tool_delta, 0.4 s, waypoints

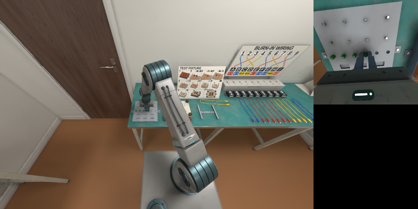R -82 746 543, 0 100 1, 100 0 0, 12. Base. Camera 1572, 0 78 63, 100 0 0

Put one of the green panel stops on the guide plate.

R501502490500500500495 B500500500
